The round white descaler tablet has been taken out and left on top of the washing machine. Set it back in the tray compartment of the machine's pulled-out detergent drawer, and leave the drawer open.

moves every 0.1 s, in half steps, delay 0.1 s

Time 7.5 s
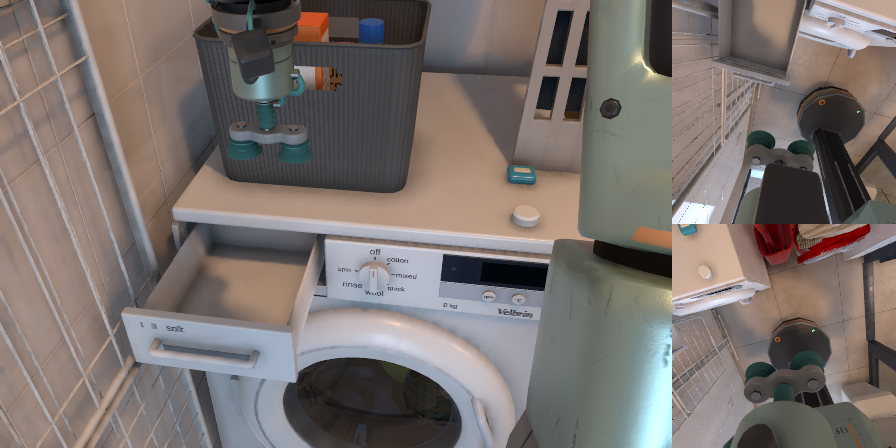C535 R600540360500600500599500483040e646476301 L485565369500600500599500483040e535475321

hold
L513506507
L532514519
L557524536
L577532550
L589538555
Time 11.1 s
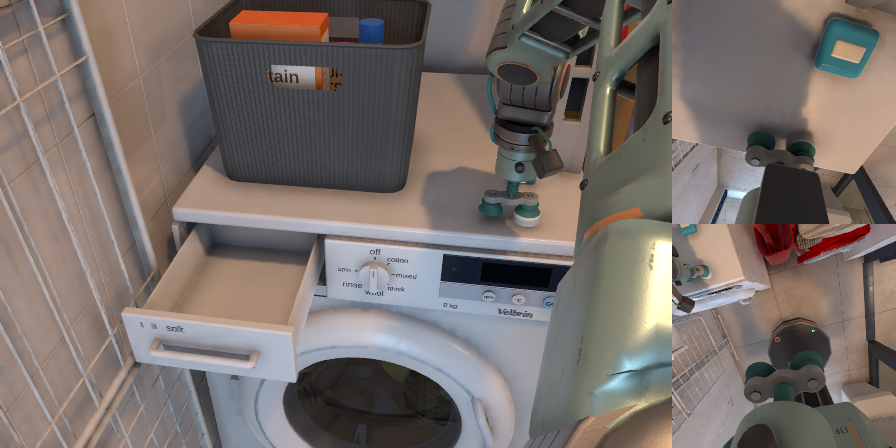C535 R600540360500600500599500483040e646476301 L557613414502600500598498483000e556513351

hold
L494486499
L484470494
L463458486e506470480
L440452478e498462478
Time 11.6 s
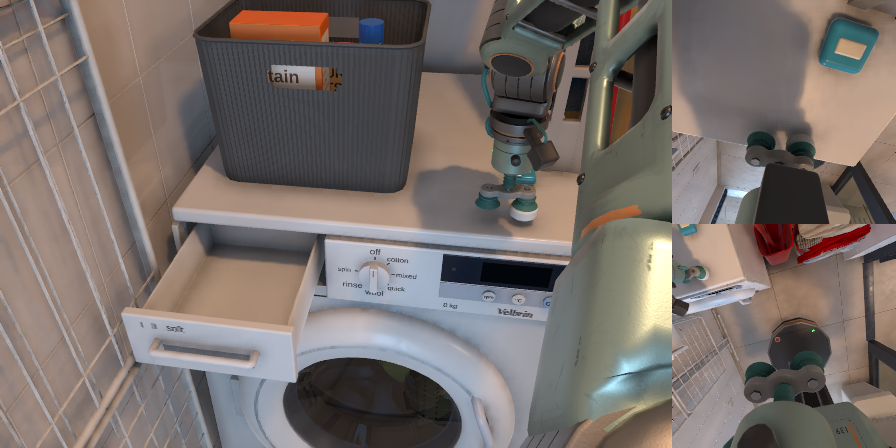C535 R600540360500600500599500483040e646476301 L552606412502600500598498482000e555509349

L419456470e490460479
L405466466499500508500
L397484466
L395496469
L392506477
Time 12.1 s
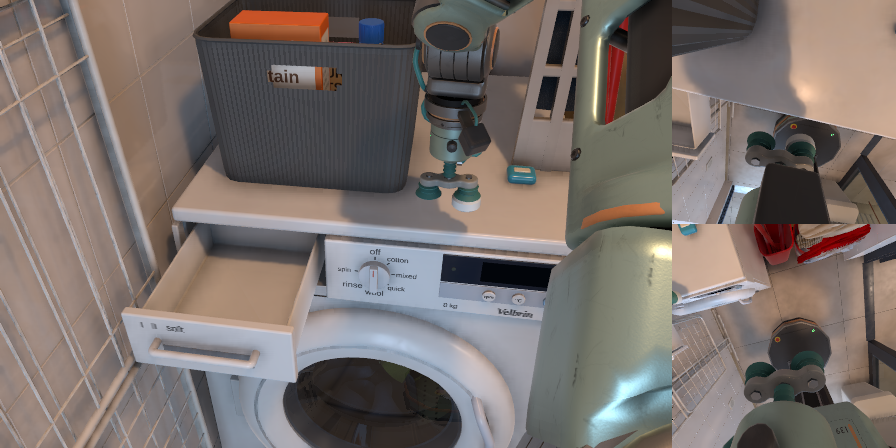C535 R600540360500600500599500483040e646476301 L529601404502600500598498482000e547500346

L391514485
L391520489
L390520493
L390520495
L392522495
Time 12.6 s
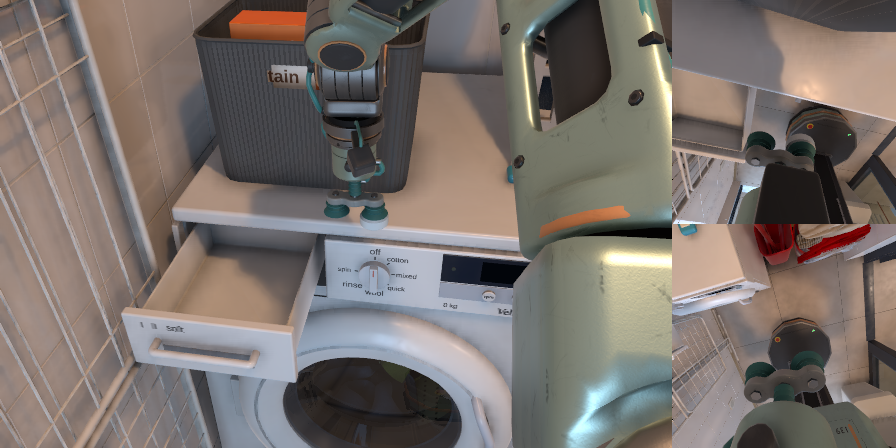C535 R600540360500600500599500483040e646476301 L496606401502600499598498482000e531503350

L394530493
L396538494
L400548494
L408558493
L420572492
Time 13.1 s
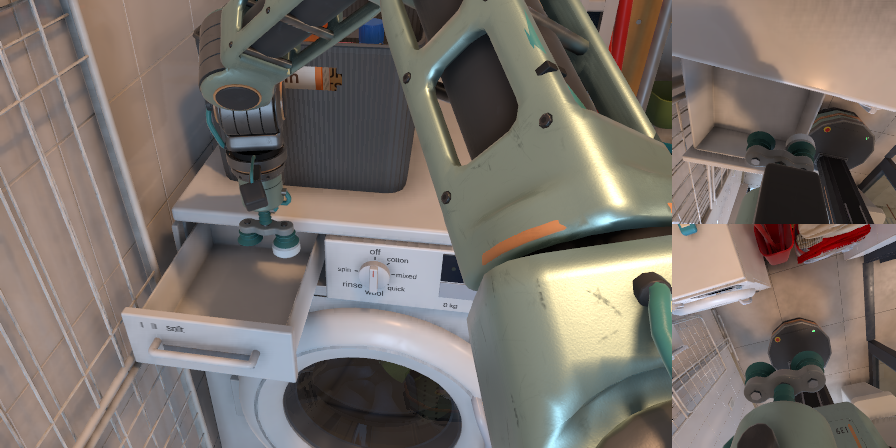C535 R600540360500600500599500483040e646476301 L470618399502600499598498483000e512515354

L434582493
L456582498
L476574500
L492556501
L498538500
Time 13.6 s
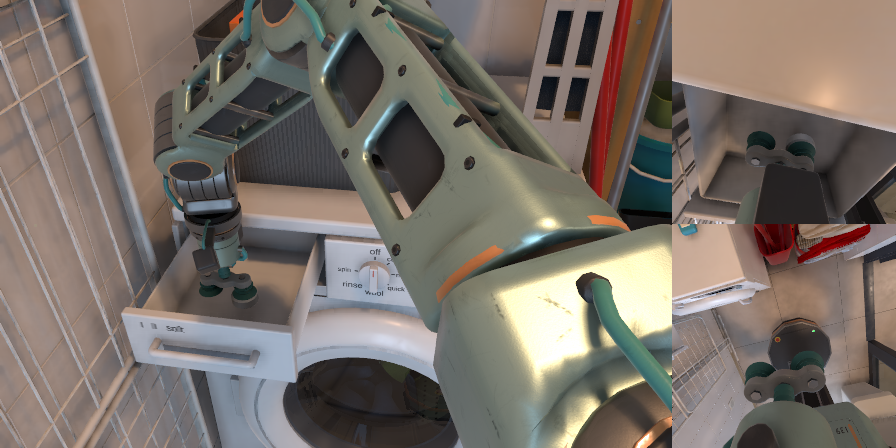C535 R600540360500600500599500483040e646476301 L461636398502600499598498483000e501531357

L500524500
L500516500
hold
L500502502503500508500
hold
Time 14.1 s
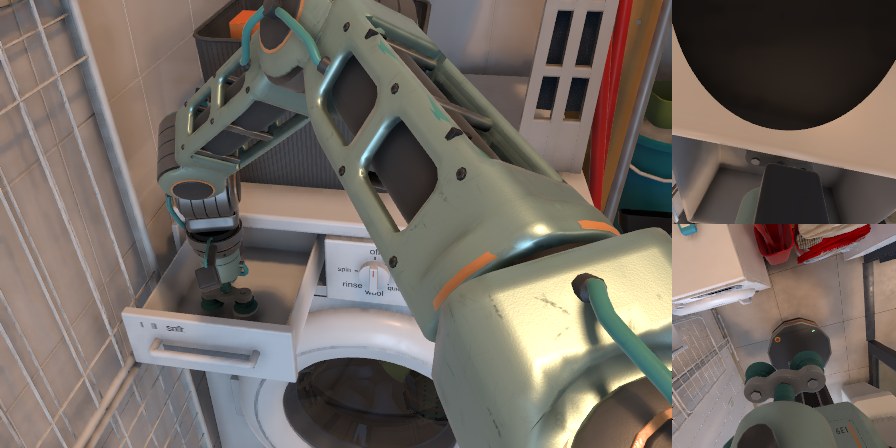C535 R600540360500600500599500483040e646476301 L461640398501600500598499483000e501534358

hold
L500502500500500502530
hold
hold
hold
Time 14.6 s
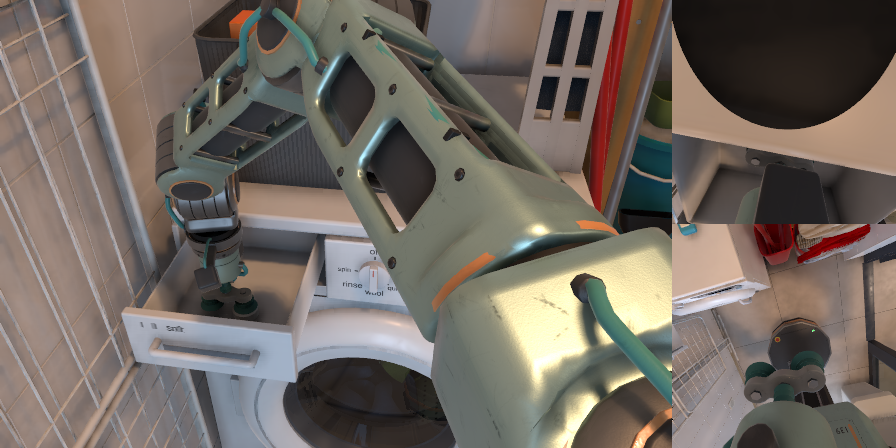C535 R600540360500600500599500483040e646476301 L461640398501600500598499483040e501534358

hold
hold
hold
hold
L500500500
L500492500
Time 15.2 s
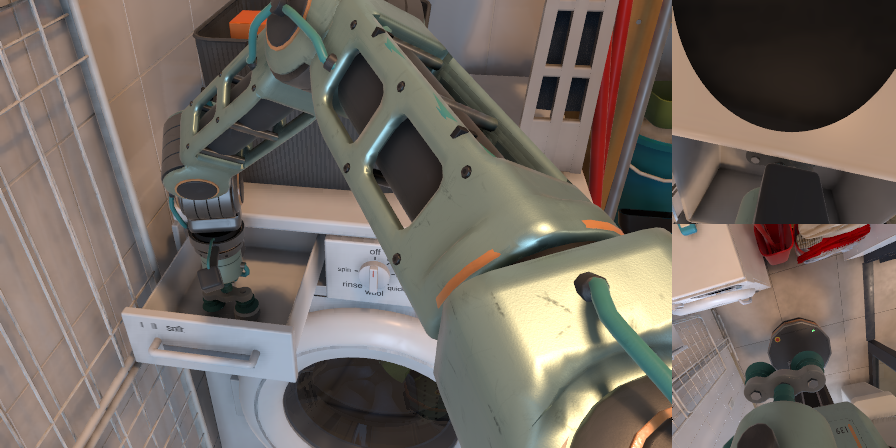C535 R600540360500600500599500483040e646476301 L461640398500600500598500483040e502534358

L500480500
L500456498e510472497
L500434496
L503414494
L503400490
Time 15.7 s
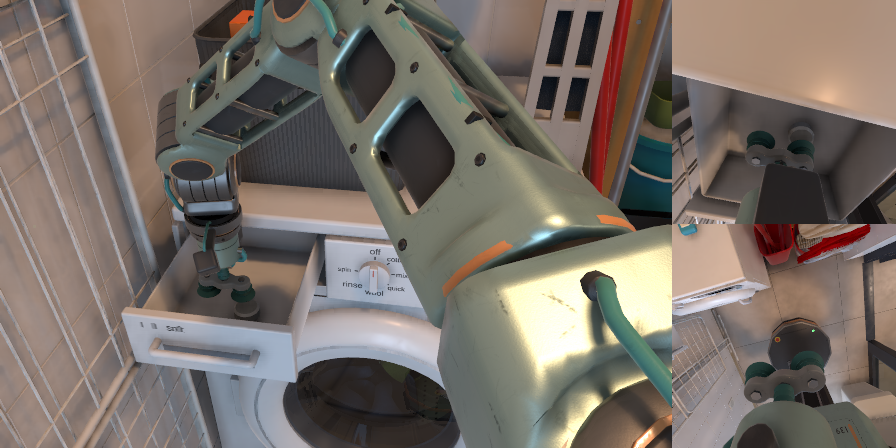C535 R600540360500600500599500483040e646476301 L461627397500600501598500483040e505524356

L503396486
L502400482
L504412480
L504428480
L504448484
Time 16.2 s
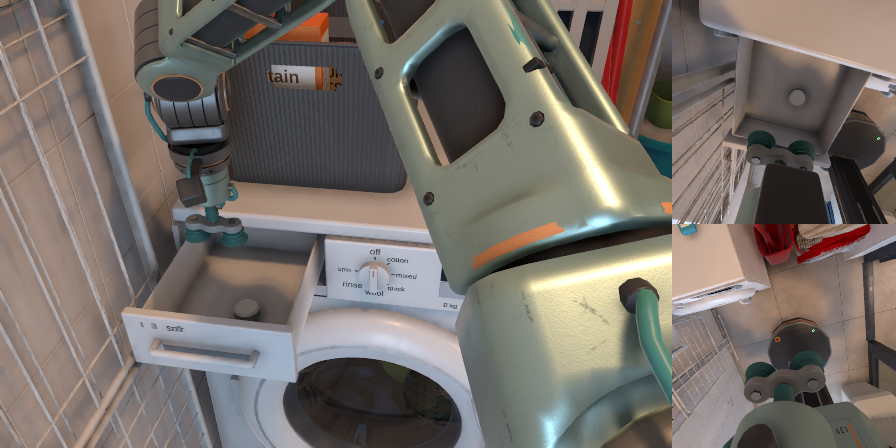C535 R600540360500600500599500483040e646476301 L462604393500600501598500483040e510506349

L503466488
L501482494
hold
hold
hold
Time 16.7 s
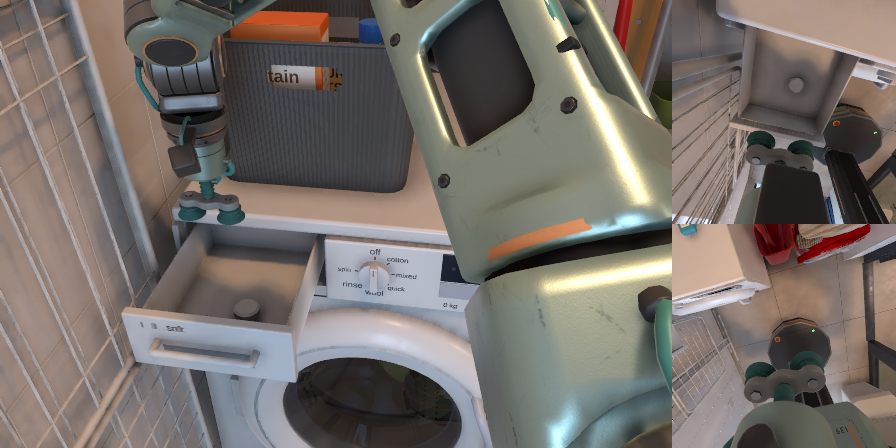C535 R600540360500600500599500483040e646476301 L463597391500600500598500483040e511502347

hold
hold
hold
hold
hold
hold
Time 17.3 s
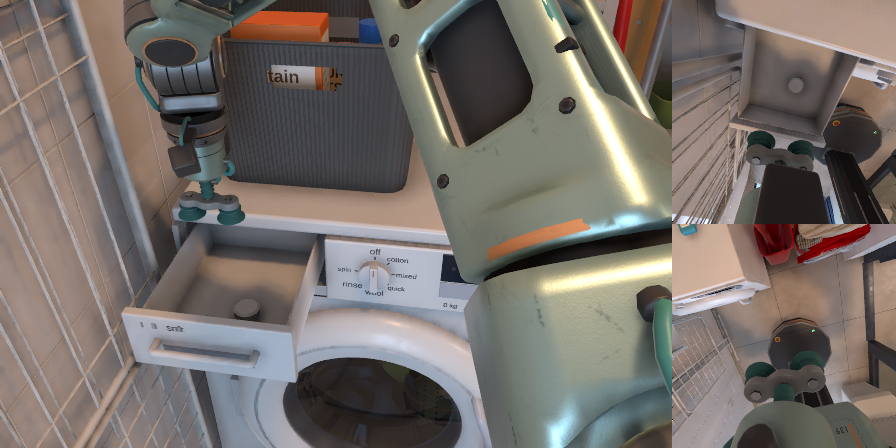C535 R600540360500600500599500483040e646476301 L463598391500600500598500483040e511502347

hold
hold
hold
hold
hold
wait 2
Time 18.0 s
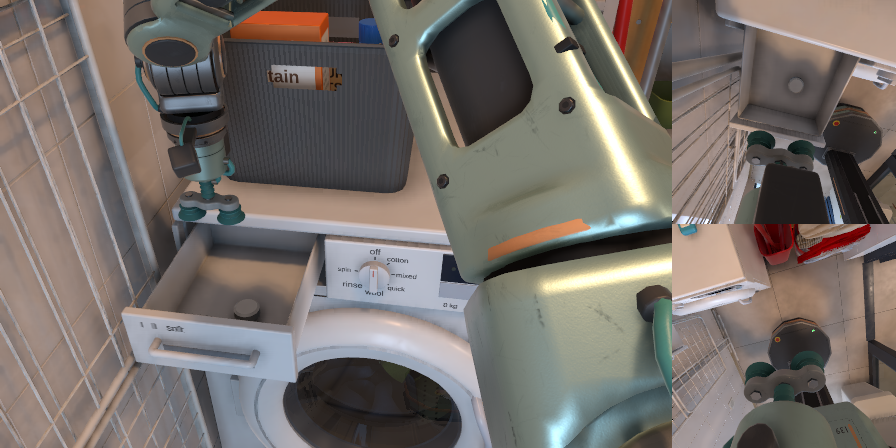C535 R600540360500600500599500483040e646476301 L463597391500600500598500483040e511502347

done
